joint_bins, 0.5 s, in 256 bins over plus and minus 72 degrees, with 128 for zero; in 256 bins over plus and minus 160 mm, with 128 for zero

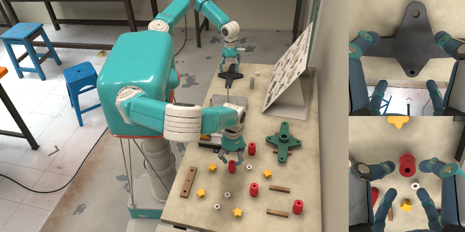R joints 111 71 -121 124 -81 56 -150, 380 -279 83, 0 0 -100, 83 56 0, 47, tips 0 -30 123, 31 0 123, 0 30 123, -31 0 123. L joints 79 87 -91 119 -88 68 -6, 384 381 56, -1 0 -100, 60 -80 -1, 95, tips 0 54 123, 54 0 123, 0 -54 123, -54 0 123. Torso joints 395. Base. Camera 361 -1049 983, -17 74 -66, 99 11 -13

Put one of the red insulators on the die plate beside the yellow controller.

121 124 127 127 121 123 132 69 128 134 129 121 128 128 128 122 129 133 128 128 128 128 128 128 128 128 128 193 128 128 128 128 128 128 128 128 128 128 128 128 128 128 128 128
